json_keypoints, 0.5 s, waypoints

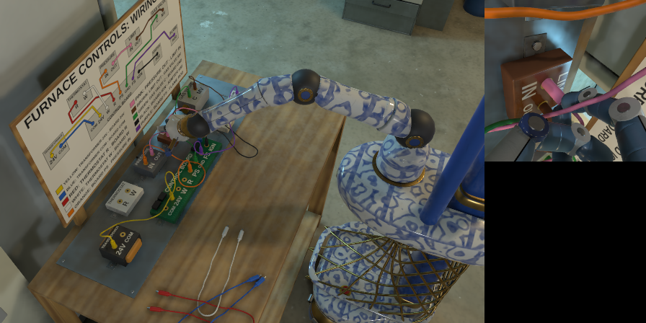R 803 139 903, 68 -30 -67, 61 -27 75, 13, tips 0 28 102, 6 1 142, -8 1 142. Base. Camera 132 1041 2071, 26 -58 -77, -91 -41 1
{"arm": {"points": [721.2, 175.5, 982.9, 792.9, 143.4, 890.8, 812.8, 134.6, 915.0], "thumb": [0.0, 28.5, 102.1], "index": [6.1, 1.4, 141.7], "middle": [-8.1, 0.8, 142.3]}, "base": [0.0, 0.0, 0.000]}

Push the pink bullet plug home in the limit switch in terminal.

{"arm": {"points": [718.8, 181.9, 981.8, 787.8, 150.9, 886.5, 812.5, 140.1, 916.4], "thumb": [0.0, 28.4, 101.4], "index": [-13.0, -4.4, 127.7], "middle": [12.0, -3.6, 128.4]}, "base": [0.0, 0.0, -0.001]}
